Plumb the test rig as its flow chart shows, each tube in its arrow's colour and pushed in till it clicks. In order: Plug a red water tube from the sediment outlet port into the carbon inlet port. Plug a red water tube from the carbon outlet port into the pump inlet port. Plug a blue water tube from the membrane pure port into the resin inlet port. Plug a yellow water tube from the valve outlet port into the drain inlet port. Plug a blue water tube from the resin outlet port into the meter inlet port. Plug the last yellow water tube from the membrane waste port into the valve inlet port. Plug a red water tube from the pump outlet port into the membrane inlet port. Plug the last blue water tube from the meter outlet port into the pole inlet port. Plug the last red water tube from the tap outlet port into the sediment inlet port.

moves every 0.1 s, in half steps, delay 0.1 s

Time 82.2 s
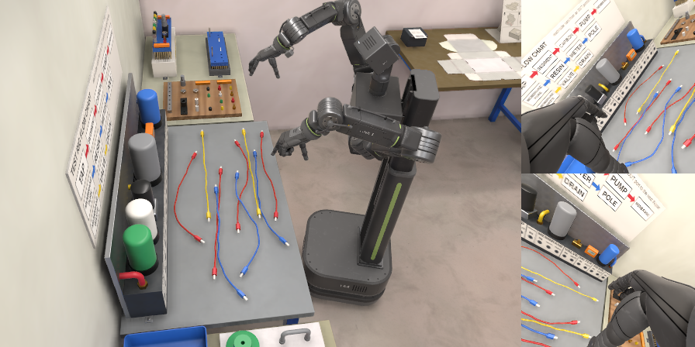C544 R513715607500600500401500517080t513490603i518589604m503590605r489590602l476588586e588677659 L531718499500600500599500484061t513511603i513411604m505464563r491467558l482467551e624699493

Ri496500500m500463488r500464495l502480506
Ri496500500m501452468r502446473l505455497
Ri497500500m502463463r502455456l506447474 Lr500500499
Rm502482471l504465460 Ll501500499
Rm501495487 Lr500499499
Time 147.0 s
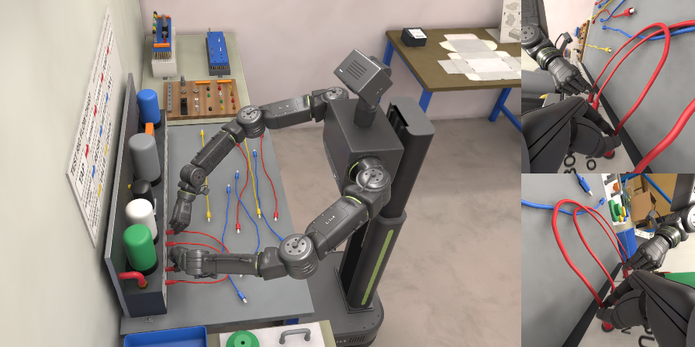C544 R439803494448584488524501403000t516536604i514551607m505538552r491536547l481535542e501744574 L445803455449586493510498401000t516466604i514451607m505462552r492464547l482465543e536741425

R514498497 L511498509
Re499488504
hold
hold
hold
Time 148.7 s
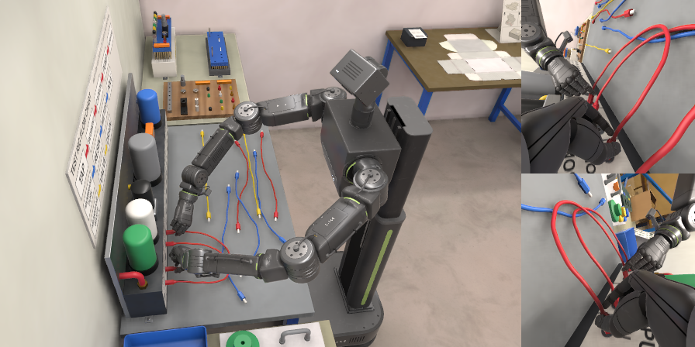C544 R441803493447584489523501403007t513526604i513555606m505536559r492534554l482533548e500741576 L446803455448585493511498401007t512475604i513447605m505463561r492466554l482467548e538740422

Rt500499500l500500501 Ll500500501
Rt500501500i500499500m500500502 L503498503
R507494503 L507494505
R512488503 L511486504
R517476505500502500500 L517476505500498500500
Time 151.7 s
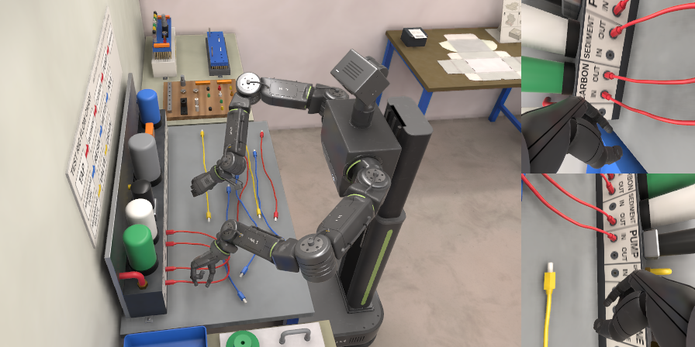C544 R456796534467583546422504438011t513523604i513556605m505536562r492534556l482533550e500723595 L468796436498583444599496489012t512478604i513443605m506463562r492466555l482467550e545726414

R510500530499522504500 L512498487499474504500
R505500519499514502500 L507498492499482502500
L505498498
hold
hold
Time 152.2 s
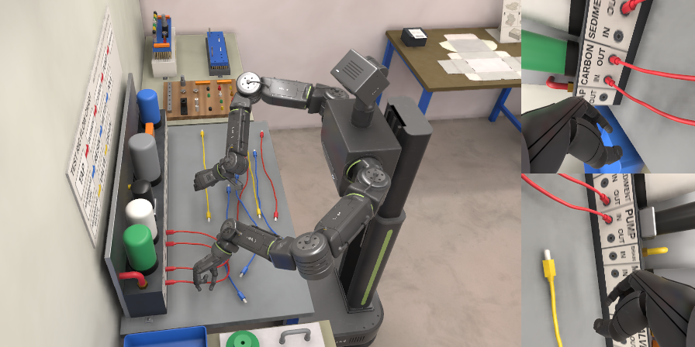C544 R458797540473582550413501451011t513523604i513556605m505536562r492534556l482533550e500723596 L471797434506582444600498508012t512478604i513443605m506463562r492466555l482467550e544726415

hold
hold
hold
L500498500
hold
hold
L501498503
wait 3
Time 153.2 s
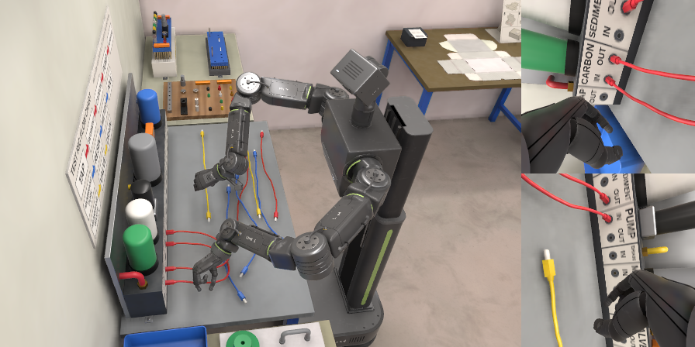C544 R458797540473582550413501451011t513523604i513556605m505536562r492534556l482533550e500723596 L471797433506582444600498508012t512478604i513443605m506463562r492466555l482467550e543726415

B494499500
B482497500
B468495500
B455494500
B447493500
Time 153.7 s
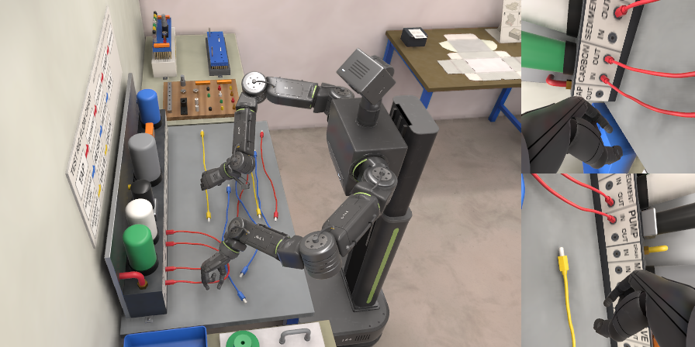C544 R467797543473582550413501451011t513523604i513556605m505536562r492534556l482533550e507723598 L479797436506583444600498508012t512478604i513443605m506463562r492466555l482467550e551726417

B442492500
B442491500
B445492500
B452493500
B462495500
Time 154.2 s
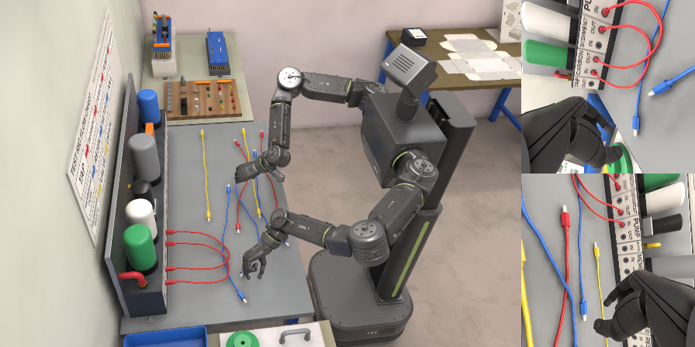C544 R498797552473582550413501451011t513523604i513556605m505536562r492534556l482533550e537723607 L510796445506582444600498508012t512478604i513443605m506463562r492466555l482467550e580726426

B474496500
B488498500
R496502500
hold
hold
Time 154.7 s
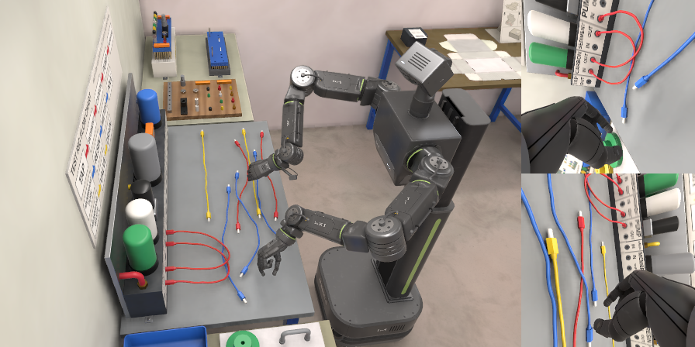C544 R506797554473582550413501451011t513523604i513556605m505536562r492534556l482533550e549723610 L519797448506582444600498508012t512478604i513443605m506463562r492466555l482467550e591726430

hold
hold
hold
hold
hold
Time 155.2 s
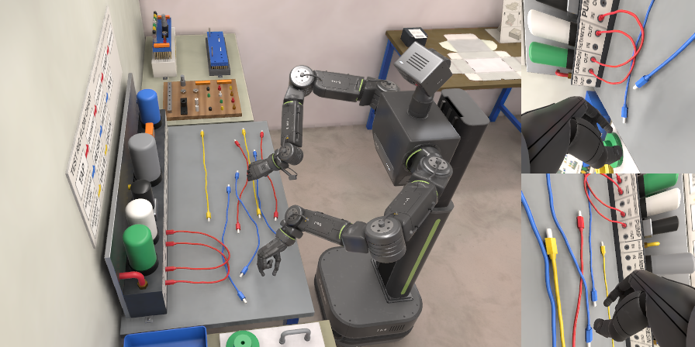C544 R506797554473582550413501451011t513523604i513556605m505536562r492534556l482533550e548723610 L519797448506582444600498508012t512478604i513443605m506463562r492466555l482467550e592726430

hold
hold
R496498500500502500500 L496498500500496500500
R483500500500506500500 L483500500500492500500
R463502496500514500500 L463500496499486502500
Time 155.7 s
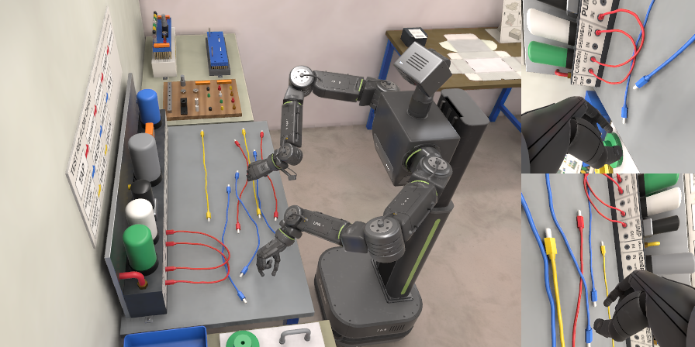C544 R506797554473582550413501451011t513523604i513556605m505536562r492534556l482533550e548723610 L518797448507583444600498509012t512478604i513443605m506463562r492466555l482467550e591726430

R442502494499520502500 L444502490497478501500
R426508492499526502500 L427508488497472501500
R415514492501528503500 L416516488497466501500
R418522491501528503500e496534425 L418522489499468502500
R428526492499524502500 L430526491499472504500
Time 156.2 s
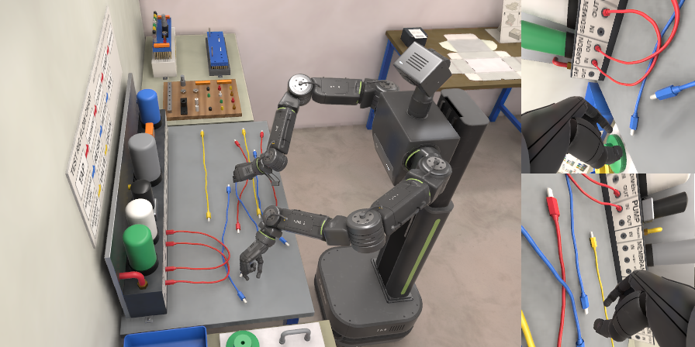C544 R492799553482582554406501467011t513523604i513556605m505536562r492534556l482533550e547727602 L505799445517582445596498527012t512478604i513443605m506463562r492466555l482467550e582729439

R447524494499518502500 L449524492499480504500
R467518497499512502500 L469518496499486504500
R485512500 L484510498499492502500
R495504502
L499500502
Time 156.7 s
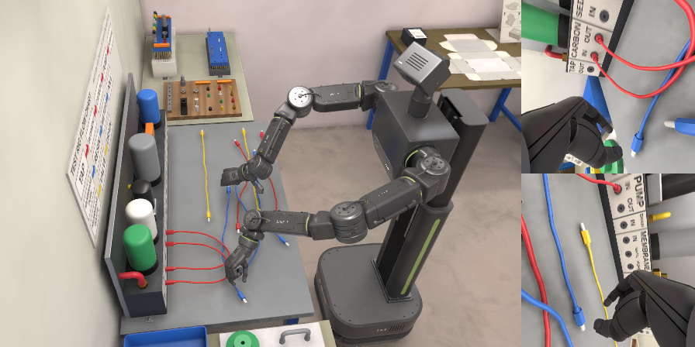C544 R482803552488582556403501477011t513523604i513556605m505536562r492534556l482533550e547733591 L496803444523582448592500540012t512478604i513443605m506463562r492466555l482467550e573736452

hold
hold
R502498501
hold
hold
L504498500
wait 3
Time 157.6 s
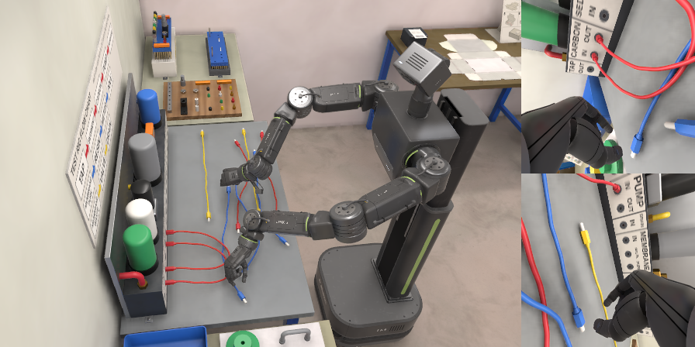C544 R482803552487582556403500477011t513523604i513556605m505536562r492534556l482533550e547733591 L496803444523582447592500540012t512478604i513443605m506463562r492466555l482467550e573736452

R502510501 L504508501
R502524501 L504522501
R502544501 L501540503e494524521
R501554503 L502554501e488530530
R501556503499500502500 L501554503e490534530
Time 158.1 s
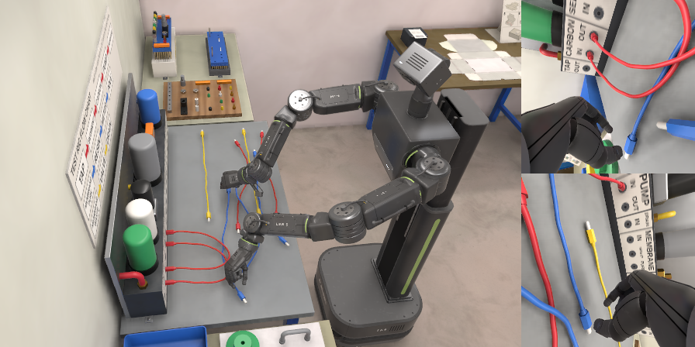C544 R482808552487582556403500477011t513523604i513556605m505536562r492534556l482533550e548736590 L496808444523582447592500540012t512478604i513443605m506463562r492466555l482467550e573738453

R501546503 L501544503
R502534501 L504532501
R502520501 L504518501
L504510501
L502502501
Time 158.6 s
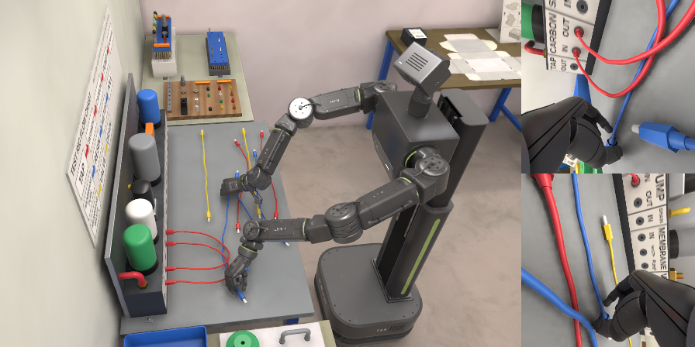C544 R482817552487582556403500477011t512523604i513556605m505536562r492534556l482533550e549742587 L496816444523582447592500540012t512478604i513443605m506463562r492466555l482467550e572743457

hold
L502500501498500499500
Rt501500500
hold
Rt501504500i500495500 Lt500495500i500505500
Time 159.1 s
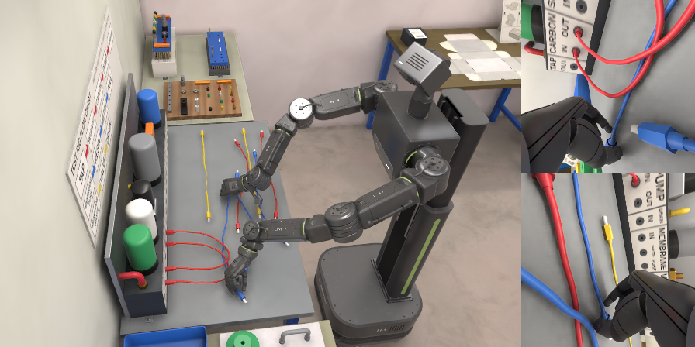C544 R482817552487582556403500477011t512523604i512557605m505536562r492534556l482533550e549743587 L496816444523582447592500540012t512478604i513444605m506463562r492466555l482467550e572744458

hold
Li500505500
Rt501504500i501494500 Lt501496500i501507500
Rt501504500i501494500 Lt500496500i501507500
Ri501493499 Lt500496500i501508499
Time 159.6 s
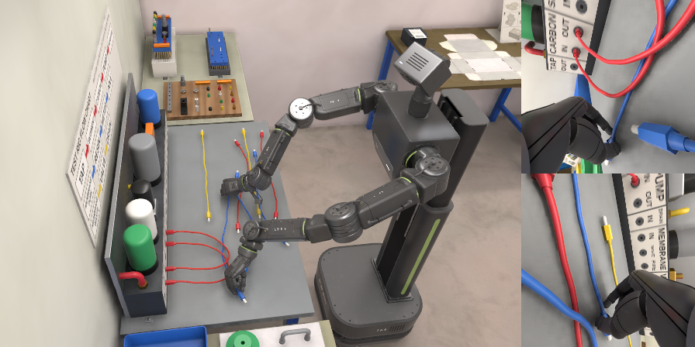C544 R482816551486582556403499477005t512527604i513554606m505536562r492534556l482533550e549743587 L495816444523581447592500540005t513472604i513447606m506463562r492466555l482467550e572744458

Rt500504500i501491499 Lt500496500i501509499
Rt500504500 Lt500496500i501508499
Rt500504500i501493499 Lt500497499i501507498
Rt500501500i501495499 Lt501487496i503516494m500500498r500500499l500500499
Rt501509497i502487496m500500499r500500499 Lt502479492i504524490m500500497r500500497l500500498
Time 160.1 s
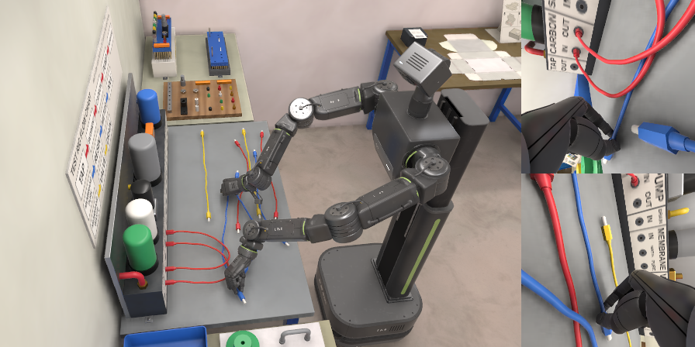C544 R482816551486582556403499477000t513531605i513549606m505536562r492534556l482533550e549742587 L495816444523581447592500540000t513470605i513452607m506463562r492466555l482467550e572744458

Rt502517493i504479491m500500497r500500497l500500498 Lt503477490i505526488
Rt503522491i505475489l501500498 Lm500500497l501500498
Rt502521491m500500497 Lm500500497r500500498l501499498
Rm500500497r500500498l501501498 Lr500500498
Rr500500498 Lm500500497r500500498l500500498
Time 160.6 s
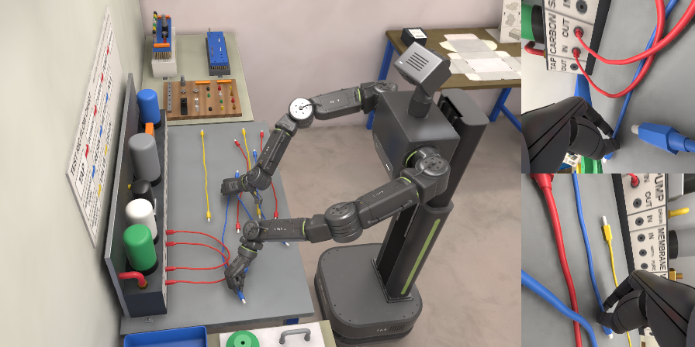C544 R482816551486582556403499477000t513531605i513546606m505536559r492534553l482533548e549742587 L495816444523581447592500540000t513469605i513454606m506463558r492466552l483466547e572744458

Rm500500497r500500498l500500498
Rr500500498l500500498 Lm500500498r500500498l500500498
R504498501 L503498503m500500498
R504492500t502522491m500500498r500500498l500500498 L503492503
R504478495 L501476507m500499498r500499499l500499499
R504458491t502519492i504480491m500500498r500501498l500501498 L502456512t502481492i504521490
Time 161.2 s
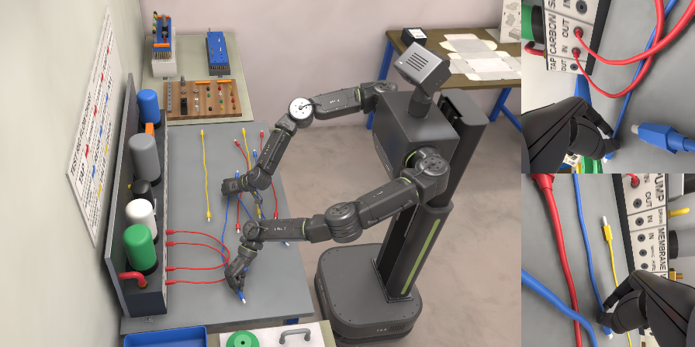C544 R482816551487582556403500477000t513531605i514546606m505536555r492534549l482534544e549742587 L496816444523581447592500540000t513469605i513454606m506463554r492466549l482466544e572744458

R504448489t501513496i502486495m500501498 L501446513t501487495i503515494l500499499
R506450490t501511497i502488496e494468493 L503450514t501489496i502513495r499499499
R505464493r500501499e496480494 L502464512
R503480497t501512496i502487495e497486490 L501480507
Re500498496 L501490503r500499499
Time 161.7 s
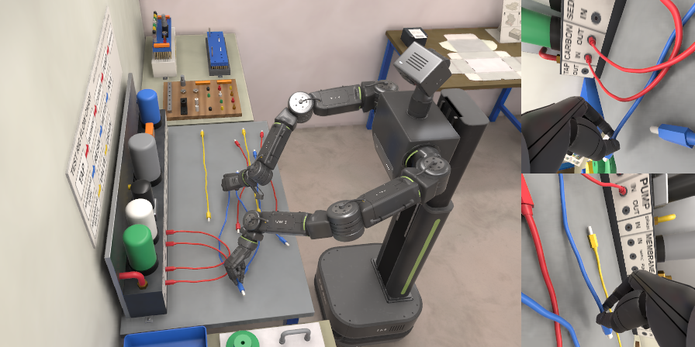C544 R482807549487582556403499477000t512531605i513546606m505537553r492535548l482535543e548737588 L495807447523582447592500540000t512469605i513453606m506462553r491465548l482465543e572738455

hold
hold
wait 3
R506496502500498500500 L507496503500504500500
R510494502500494500500 L514492503500510500500
R517486505500488500500 L526484506500520500500
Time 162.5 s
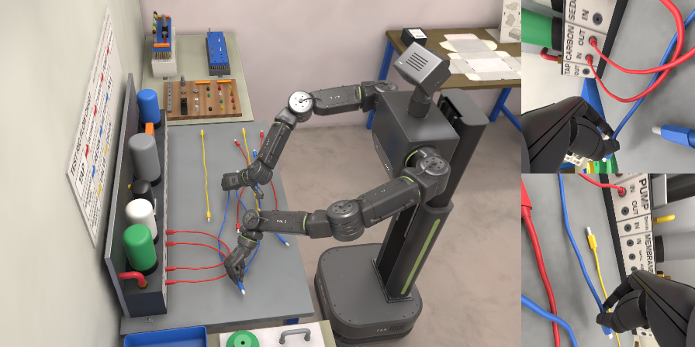C544 R482807549487582556403500477000t512531605i513546606m505537553r492536547l482535543e548736588 L495806447523581447592500539000t512469605i513453606m506462553r492464547l482465543e572738455

R524474505500480500500 L534476512500528500500
R527456509503474499500 L537456521500536500500e531454445
R526438510503468497500 L532440532501542498500t502486495i503516494e531446450
R522422511504466495500t501513496i502485495 L524422542500544494500t502484494i503518493e527444459
R517414511506464491500t501515495i503483494 L515416549500544489500t502482494i503520492
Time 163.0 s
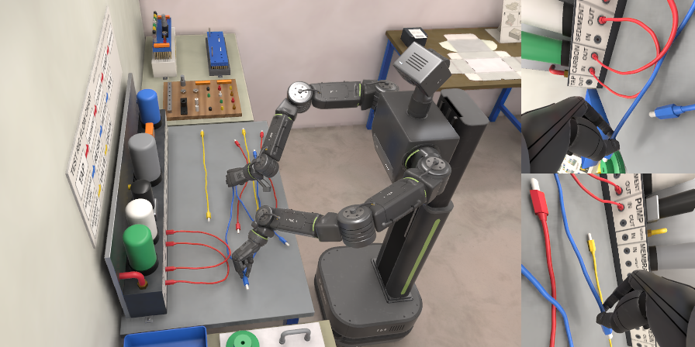C544 R486800550479581554407500463000t512531605i513546606m505537553r492536547l482535543e547729596 L500800449511581443598500519000t512469605i514453606m506462553r492464547l482465543e578730444

R514416512507462488500t502517494i504481493 L509416553500542485500t502480492i502521490
R513424512510462487500t502521492i504480491 L506422554499542482500t502478491i502523489
R513436512512464486500t502523491i504478490 L506434554497542481500t502477490i503524488
R511448511512464486500t502521492i504480491r499501499 L506444554497542481500t502479492i503522490
R511460511512464487500t501514495i502486495 L506458554497542481500t502485495i503516494
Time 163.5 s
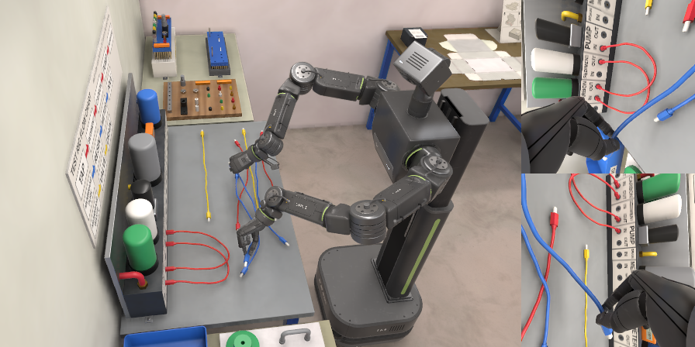C544 R489784552470580552421510439000t513530605i514545606m505537553r492536547l482535543e548717608 L502784460501580441599490488000t512469605i514454606m506462553r492464547l482465543e581720439

R513470512511462489500t501513496i502487496e511472526 L506470554496544483500t502489496i502513495e496474509
R513480512510462491500 L506482554495544485500
R514488514507462492500 L508488555496544488500t502488496
R514494514507462494500 L508494555497544490500
R514498514506462496500 L508496555499544493500
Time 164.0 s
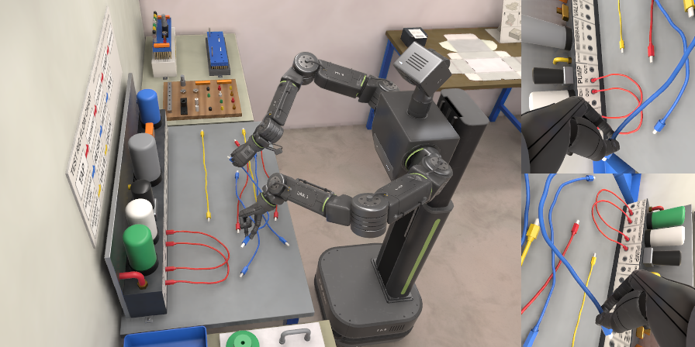C544 R491778554463579549442521422000t513529605i514544606m505537553r491536547l482535543e551711614 L503778471491579439588477458000t512469605i513454606m506462553r492464547l482465543e581715441

R514498512503462497500 L508498555500546496500
R514498514499462497500 L508498555503546499500
R514498514496462499500 L509498553506544502500
R514498514491462501500 L510498551509544504500t502487496i503515495e505504493
R514500514489462500500 L510498551511544504500t502488496i502513495e508502490
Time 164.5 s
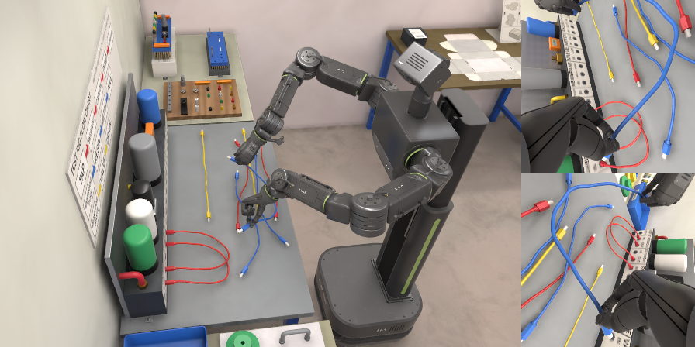C544 R493778556452579538467524409000t513529605i514544606m505537553r491536547l482535543e554711623 L504778483474579445569475432000t512469605i513454606m506462553r492464547l482465543e581715441

R513500516487462501500 L508498549513544505500t502487496i502515495e505504493
R511500515487464499500 L507500546513540505500t501487496i500513495
R510500513487468499500 L507500542513536505500i502514495
R507500509489474500500 L506500533511528504500
R506500507491482501500 L504500521507520503500
